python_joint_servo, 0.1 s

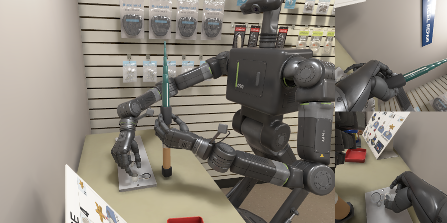R joints 68 17 -74 59 89 -49 -4, 579 13 860, -24 27 -93, 75 66 0, 22, tips 15 21 124, 15 72 125, 6 44 75, -10 40 66, -22 40 60. L joints 11 19 -20 106 117 -23 15, 467 31 1043, 3 -93 37, -100 -3 0, 28, tips 15 -23 125, 21 -65 126, 4 -65 125, -13 -65 121, -28 -61 109. Torso joints 314. Base. Camera 750 646 1285, -40 -86 -31, -91 42 2
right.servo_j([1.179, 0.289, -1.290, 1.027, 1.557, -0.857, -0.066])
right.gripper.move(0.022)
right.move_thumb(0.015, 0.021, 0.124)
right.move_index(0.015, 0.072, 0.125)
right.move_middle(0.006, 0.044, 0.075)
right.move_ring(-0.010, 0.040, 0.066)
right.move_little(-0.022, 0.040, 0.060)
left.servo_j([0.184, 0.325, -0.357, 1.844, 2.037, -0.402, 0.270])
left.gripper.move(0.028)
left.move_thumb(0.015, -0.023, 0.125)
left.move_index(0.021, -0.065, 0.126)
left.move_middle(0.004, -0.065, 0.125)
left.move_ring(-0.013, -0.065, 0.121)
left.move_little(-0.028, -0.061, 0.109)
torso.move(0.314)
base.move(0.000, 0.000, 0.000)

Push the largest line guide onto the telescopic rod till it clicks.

right.servo_j([1.172, 0.287, -1.289, 1.020, 1.558, -0.853, -0.076])
right.gripper.move(0.021)
right.move_thumb(0.015, 0.022, 0.124)
right.move_index(0.014, 0.072, 0.125)
right.move_ring(-0.010, 0.040, 0.067)
right.move_little(-0.021, 0.040, 0.060)
left.gripper.move(0.013)
left.move_thumb(0.015, -0.045, 0.119)
left.move_index(0.020, -0.051, 0.122)
left.move_middle(0.005, -0.059, 0.123)
left.move_ring(-0.012, -0.062, 0.121)
left.move_little(-0.027, -0.059, 0.109)
